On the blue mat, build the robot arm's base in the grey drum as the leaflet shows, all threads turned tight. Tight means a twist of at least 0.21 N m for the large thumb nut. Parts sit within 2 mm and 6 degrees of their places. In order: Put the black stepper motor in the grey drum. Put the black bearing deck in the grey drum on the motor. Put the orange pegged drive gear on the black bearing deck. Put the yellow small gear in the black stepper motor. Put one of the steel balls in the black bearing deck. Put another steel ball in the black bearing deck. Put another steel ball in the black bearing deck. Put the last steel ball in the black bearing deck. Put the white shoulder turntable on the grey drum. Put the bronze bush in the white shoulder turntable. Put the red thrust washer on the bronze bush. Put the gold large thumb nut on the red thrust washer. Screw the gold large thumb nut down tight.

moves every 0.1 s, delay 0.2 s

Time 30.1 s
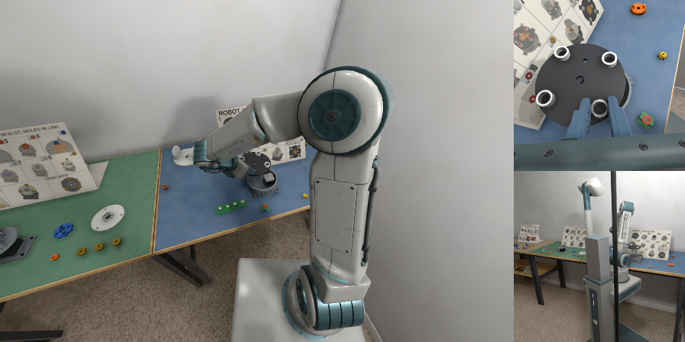C548 R496624363550575543565500424022e528528303 E502548

R506517499
R502515499501502500500
R500509500
hold
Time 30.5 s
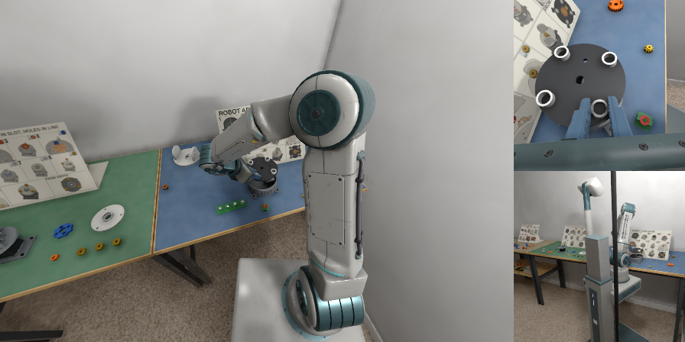C548 R500631363557574536553500415022e527531310 E502548

hold
R501509499499499500500
R501517498
R501517498499500500500
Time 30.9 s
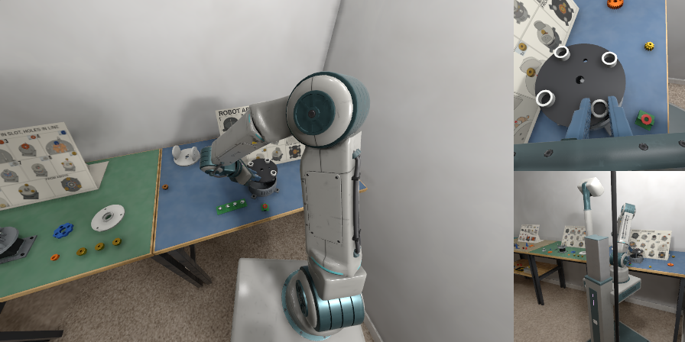C548 R500632363557574536553501415022e526533311 E502548

R500511499
R500510500
R500511500
R500512500
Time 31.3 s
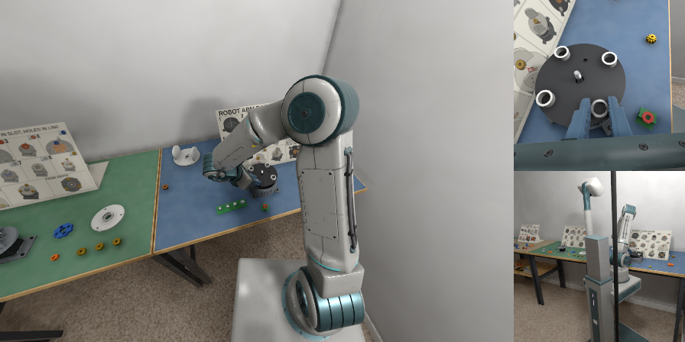C548 R500639362557574535553500415022e525535315 E502548

R500511500e500507509
R500506500
R500502500
hold
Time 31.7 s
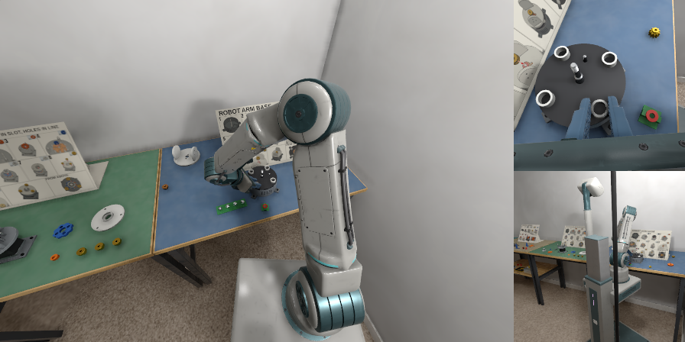C548 R500644362557574535553500415022e524537318 E502548

hold
R500500500500500500510
hold
hold
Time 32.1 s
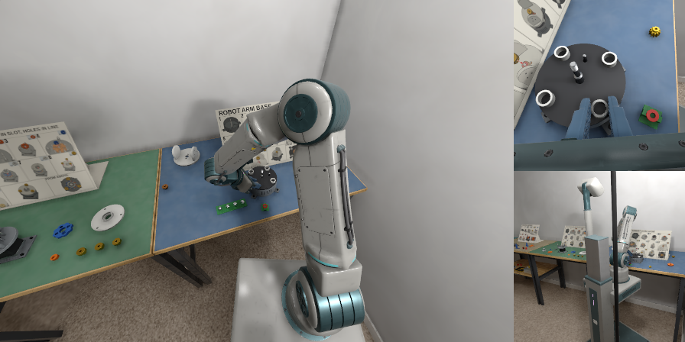C548 R500644362557574535553500415026e524538319 E502548

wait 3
R505487497500499500500
R511476495500497500500
R527477496500493501500
R542485501500490501500
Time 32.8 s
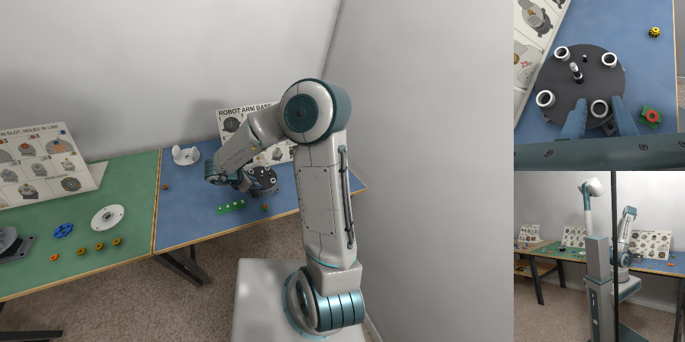C548 R501642362557574536554500416032e525536317 E502548

R550493507500489500500
R550498513500489500500
R549502518500490499500
R550503520501491499536
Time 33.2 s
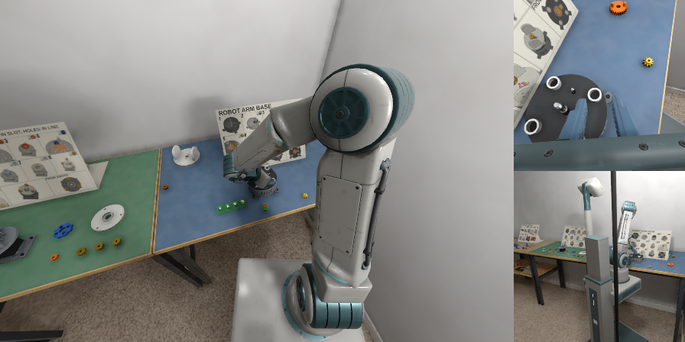C548 R516635363551575543564500423032e533527302 E502548

R549505521501491499500
R548506522502491499500
R547507524503492498500e520503508
R547508524503492498500
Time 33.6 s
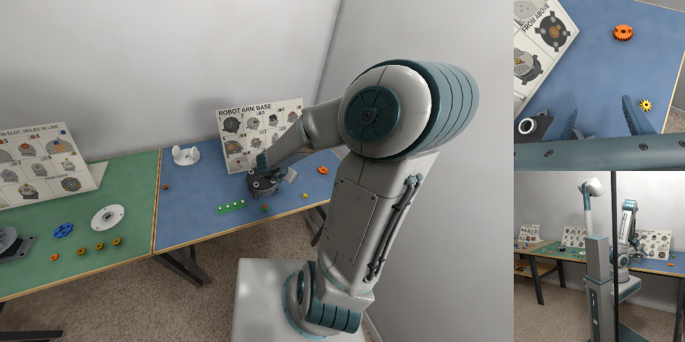C548 R538637371545574550574500433068e540525296 E502548

R547510524503493498500
R547510524504494498500
R546511525505494497500
R545512524505494497500
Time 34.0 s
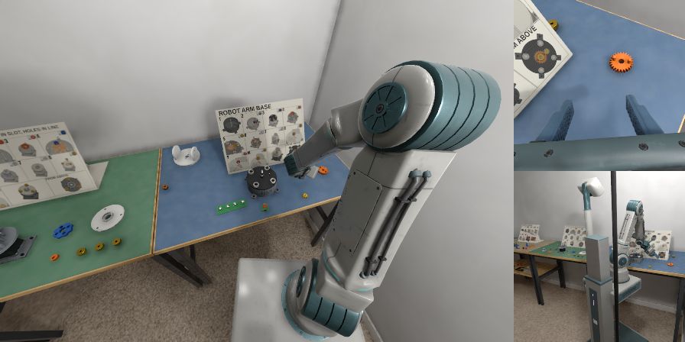C548 R558640381541571558582500442068e549527300 E502548

R539513519504496498500
R530511513504497498500
R516506507
R505502503
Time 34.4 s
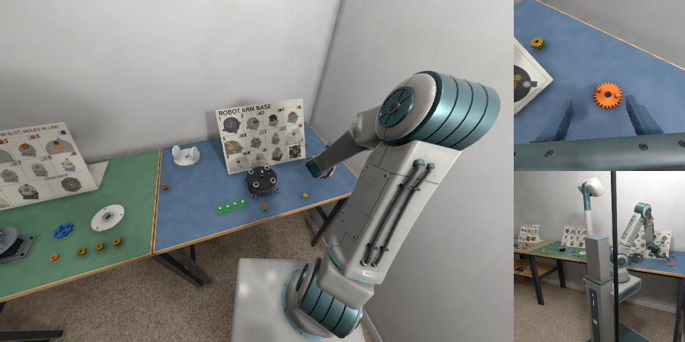C548 R576646391538566565586500449068e561533307 E502548

hold
hold
R503513506500502500500
R506524512501504500500
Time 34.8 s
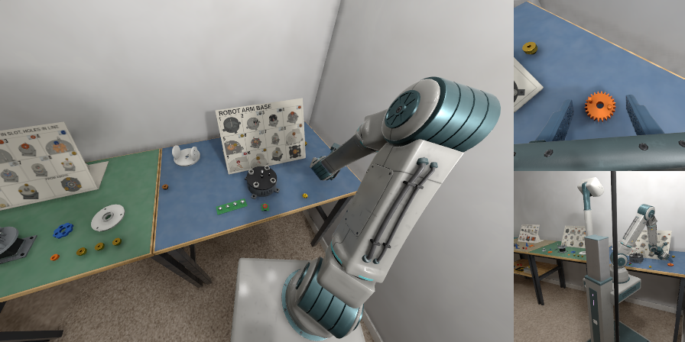C548 R580647393538564567587500450068e565535309 E502548

R507526513500504500500
R504518508500502500500
R502509503
hold
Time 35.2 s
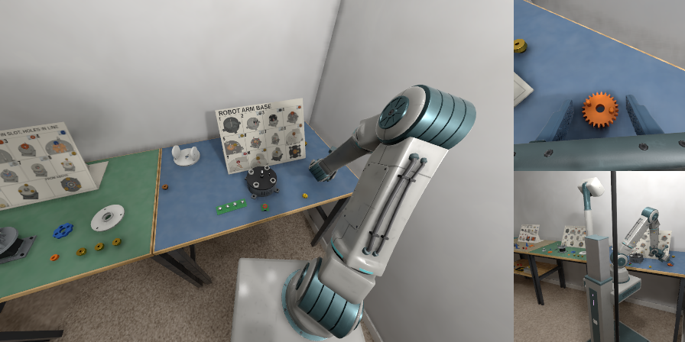C548 R582655396541564565585500447068e569541316 E502548

hold
hold
R500500500500500500473
hold
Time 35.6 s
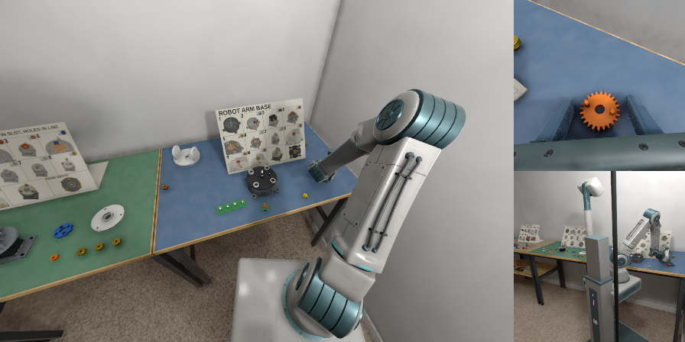C548 R583657398541564565584501446068e570543319 E502548

hold
hold
R499498500
R497489502500498500500
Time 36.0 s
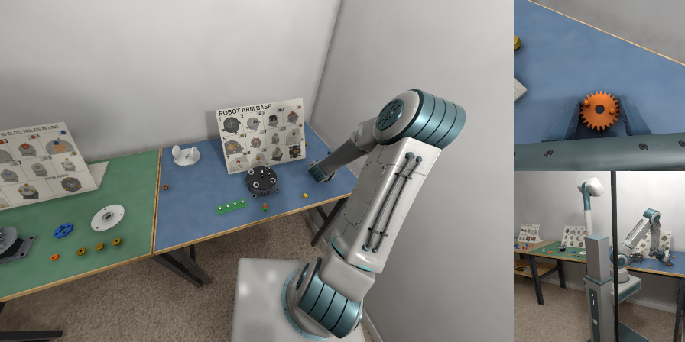C548 R583657397541564565584501446051e570543319 E502548

R493479504499496500500
R484472507498490501500
R474470510497484502500
R466472508497481502500
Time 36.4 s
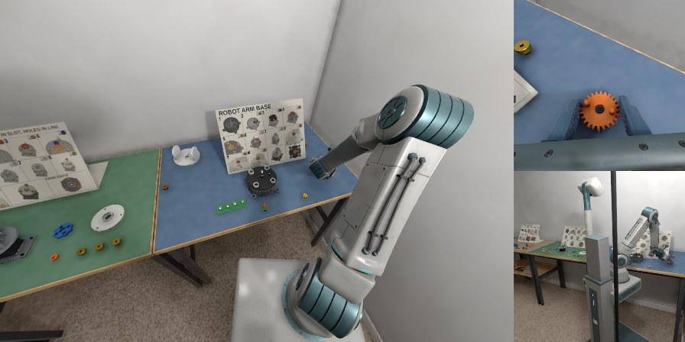C548 R580651399538564566587500450051e568540316 E502548

R461475506498481501500
R458478503498481501500
R456480500498481501500
R454482497498480500500
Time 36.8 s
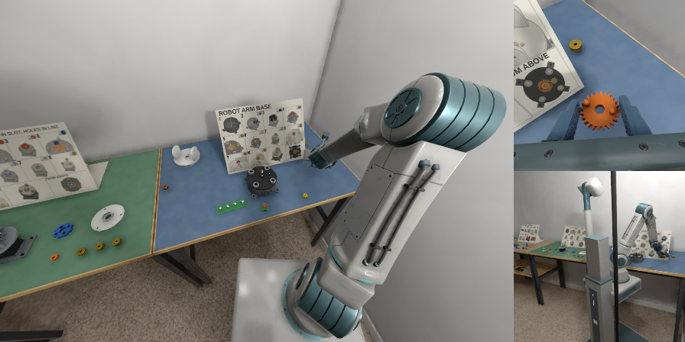C548 R565640402518568572597500476051e563533307 E502548

R452483495499480500500
R450486493499481500500
R450488491500481501500
R450489489501480501500
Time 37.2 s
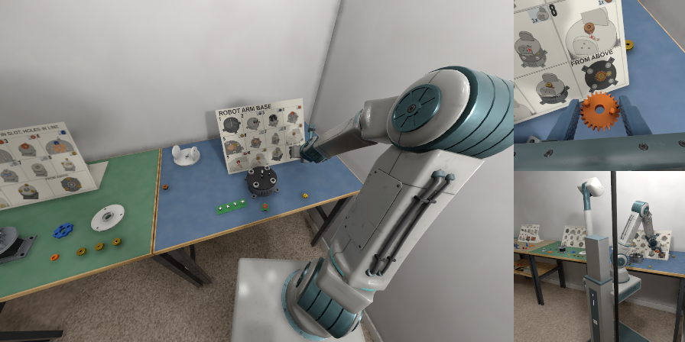C548 R545632400497569572600500504051e559528300 E502548

R451490486501480501500
R450493482502481501500
R450496478502481501500
R454498472503481502500
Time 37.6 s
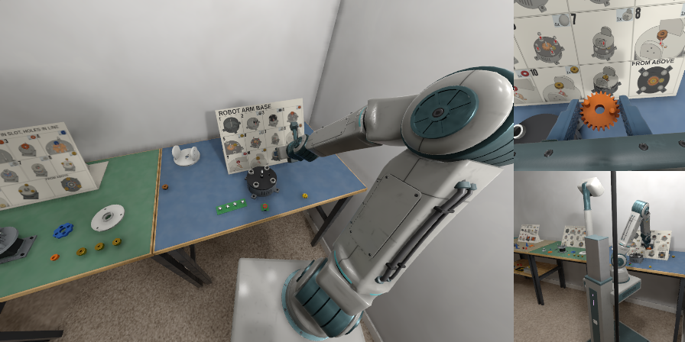C548 R524628394477569569595500533051e562528296 E502548

R460502467503481502500
R474508467503484502500
R487512471502487503500
R495515482
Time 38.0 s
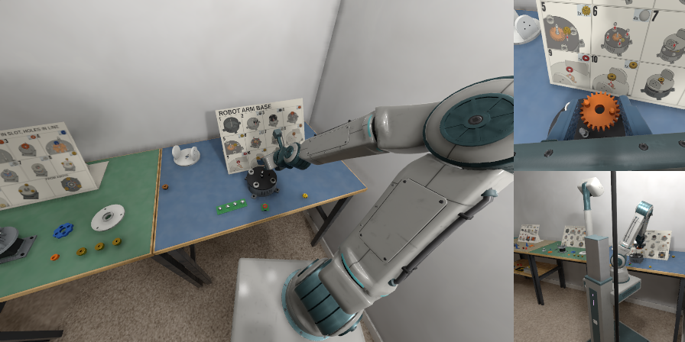C548 R505629382458566562582499557051e570530295 E502548

R499515494500497501500e508508512
R499511499e499503508
R500504500e499501503
Re499500500
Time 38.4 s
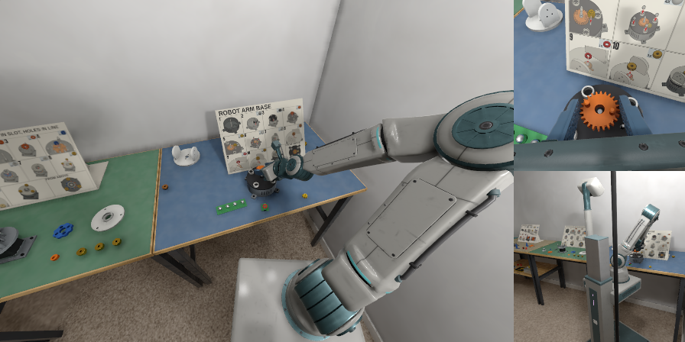C548 R503634375450564559576500565051e579535298 E502548

hold
hold
R501509500500501500500
R501517499
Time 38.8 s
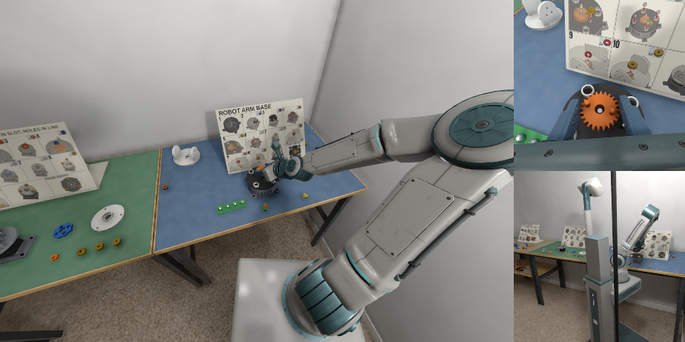C548 R503635375450564559576500565051e579535299 E502548

R500517500500501499500
R500512500
R500510500
R500512500
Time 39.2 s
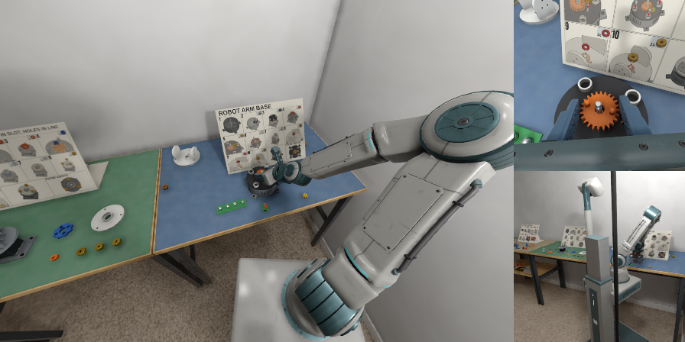C548 R503640375451564559577500564051e579538304 E502548

hold
R500502500
R500501500
hold
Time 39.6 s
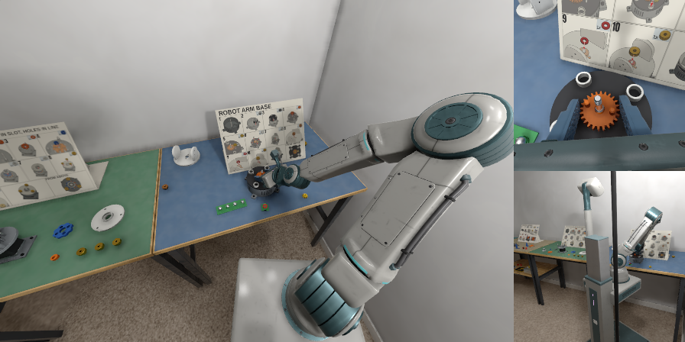C548 R504644375452564559577499563051e580540307 E502548

R500501500500500500510
R500501500500500500507
hold
hold
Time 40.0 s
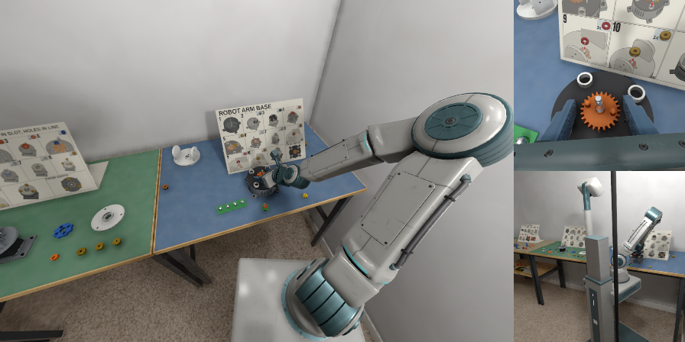C548 R504644375452564560577499563059e580540308 E502548

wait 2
R500488500
R502477499499499500500
R514477493497495498500
R527485488494491495500
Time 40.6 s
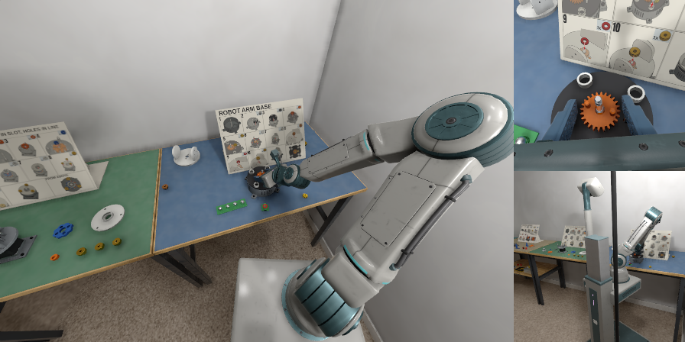C548 R503642375452564559577499564058e579539306 E502548

R539495484494488494500
R543504481494486494480
R546509481496486496500
R546511482498486498500
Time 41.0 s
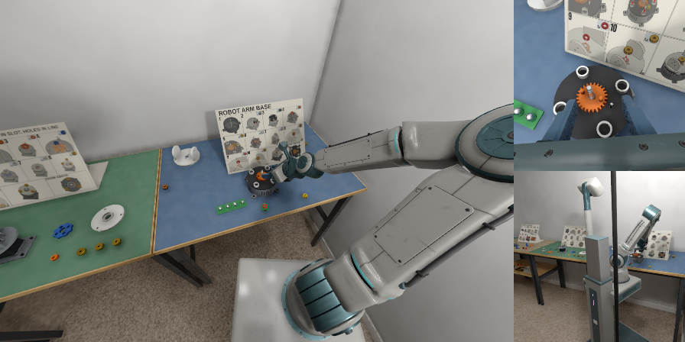C548 R514636371450571549569499572058e586536291 E502548

R545513482500486500500
R545514483501486502500e549543473
R544515484502487505500e549552470
R543515485503488507500e543556470
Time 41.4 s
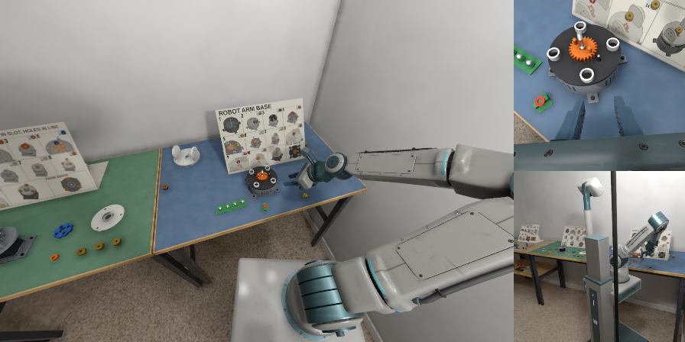C548 R533640363444574536553499585038e604547280 E502548

R535513488503489508500e534552474
R526510491502492507500e523542482
R514506496501496504500e511523491
hold
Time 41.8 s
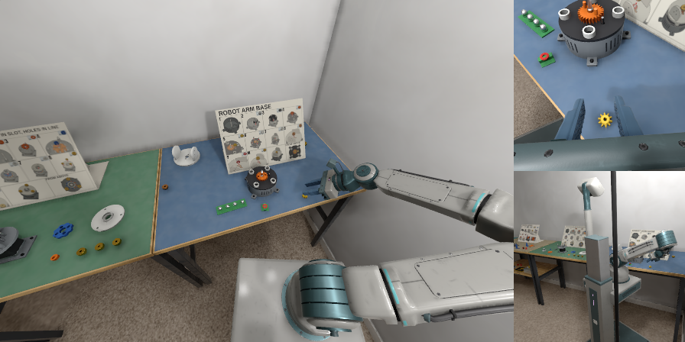C548 R550646357431567528537499593038e623570267 E502548

hold
R499500500500500500500
R500501500
R499507503500501500500
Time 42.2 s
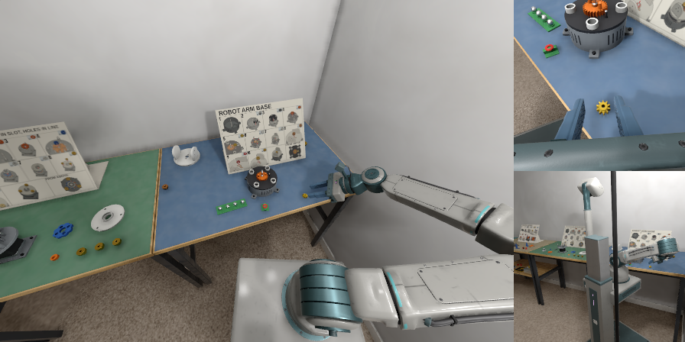C548 R554647356428564526534500594038e626576265 E502548

R497513505500502500500
R494518505500502500500
R493519504
R493516503
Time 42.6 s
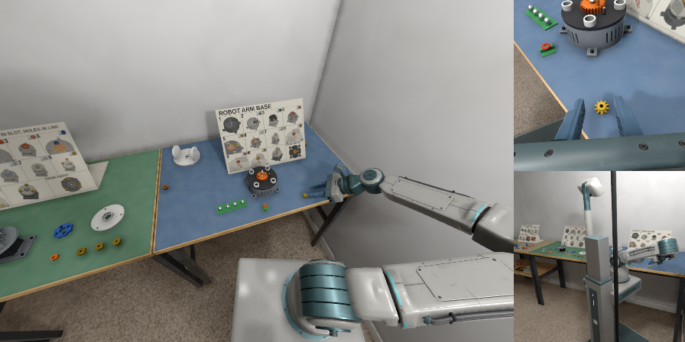C548 R554650357428564527535500594038e626577267 E502548

R495512502
R497506501
hold
hold
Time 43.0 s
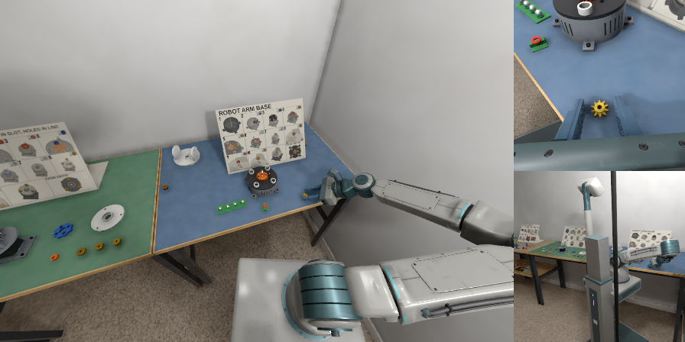C548 R551657358428564527536500593038e627580271 E502548

hold
R500500500500500500476
hold
hold
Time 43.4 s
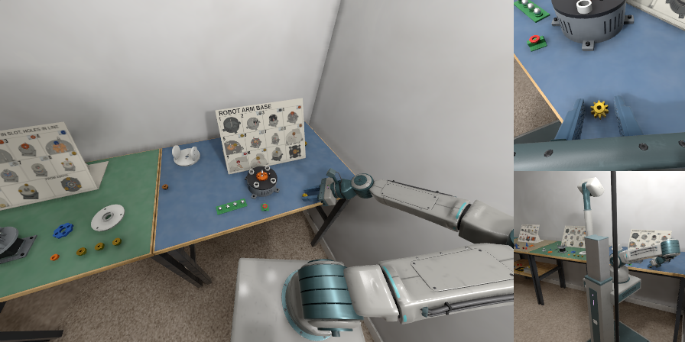C548 R551657359428564528536500593037e627580272 E502548

hold
R499495501
R497487502500499500500
R489480507500497500500e496492508
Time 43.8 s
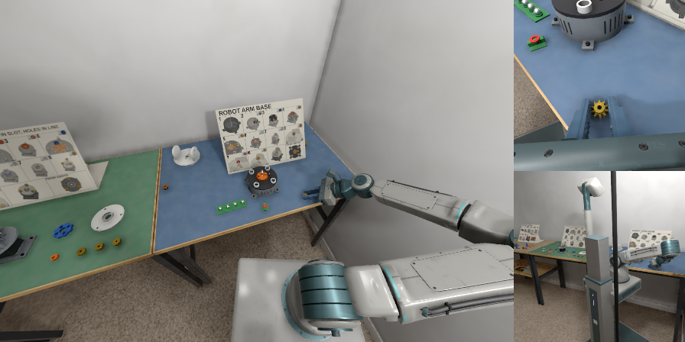C548 R551657359428564528536500593022e627580272 E502548

R477477515500493500500e494493524
R468476521500490500500e491492537
R464475522500489500500e489492540
R464475521500490500500e487494540
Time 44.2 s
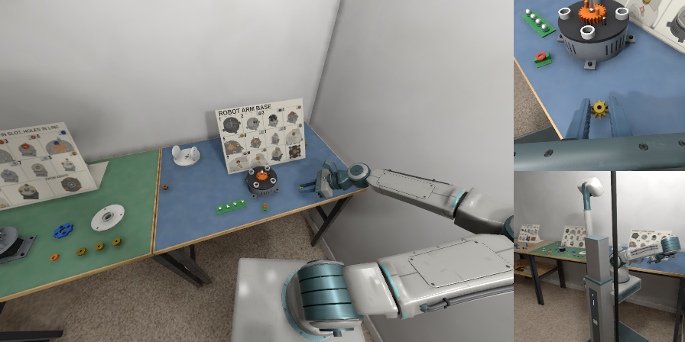C548 R544649363427564522529500596022e625577276 E502548

R463477520500491500500e485495539
R461480518500491501500
R458484516500490501500
R460491513500491500500
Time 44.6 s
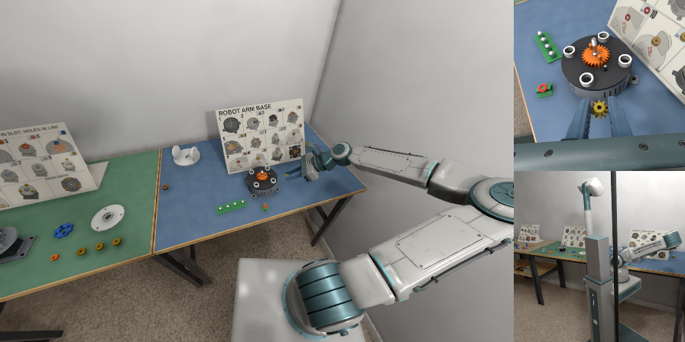C548 R528638372424564511514500599022e620574294 E502548

R466499509501493500500e485503531
R477502505501496501500e491506520
R490502502e496504509
R498500500500500500500e499501502
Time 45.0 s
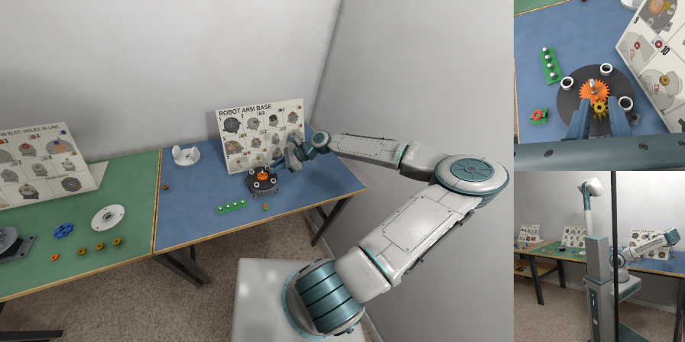C548 R512635376423564502502500600022e612573309 E502548

hold
hold
R501506500
R501511500
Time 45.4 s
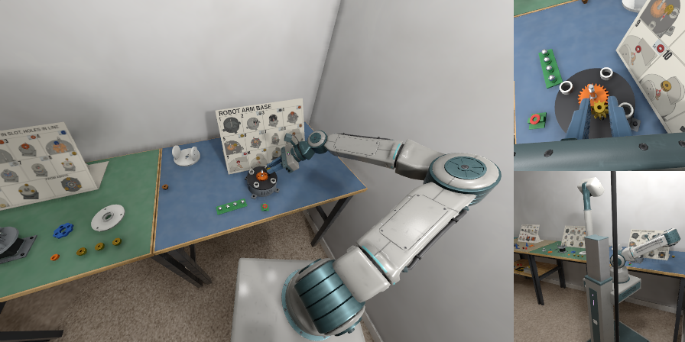C548 R511636377423564501501500600022e611574312 E502548

R501510500500499500500
R500507500
R500506500
R500505500
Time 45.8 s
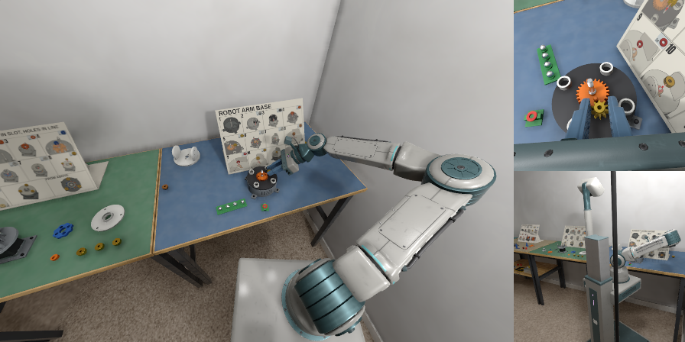C548 R511639377423564501500500600022e611576312 E502548

hold
hold
R500500500
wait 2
R500502500
R500504500
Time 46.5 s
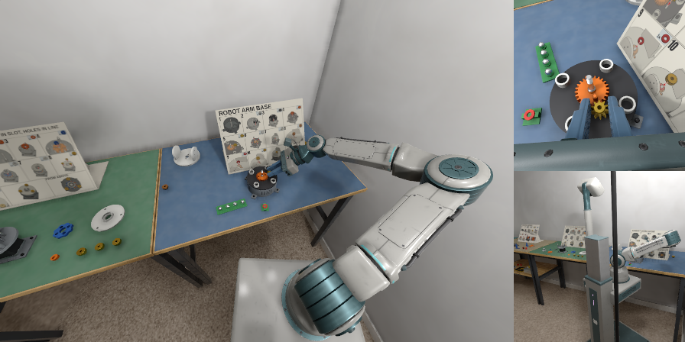C548 R511641377423564501500500600022e611576313 E502548

R500505500
R500505500499501500500
hold
R500501500
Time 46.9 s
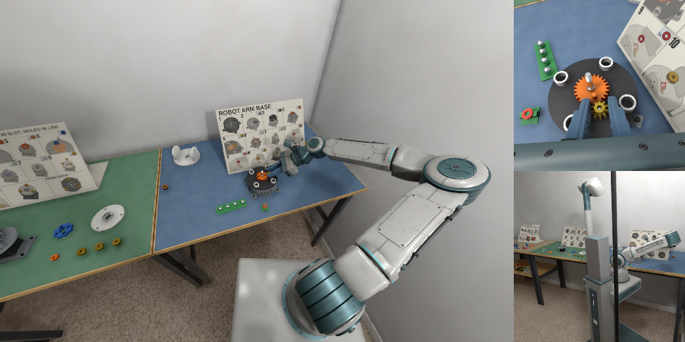C548 R511642377423564501501500600022e611577314 E502548

hold
hold
R500500500500500500510
R500500500500500500507
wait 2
